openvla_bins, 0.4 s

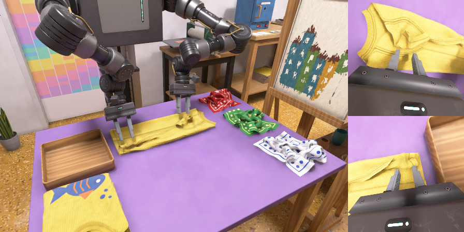R -181 76 829, 26 97 -1, -90 23 -38, 32. L 43 -22 977, 4 100 0, -89 4 -45, 32. Base. Camera 1335, 0 -85 -52

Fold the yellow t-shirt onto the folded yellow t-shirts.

120 113 145 166 117 143 73 125 115 142 165 125 135 75 128 128 128
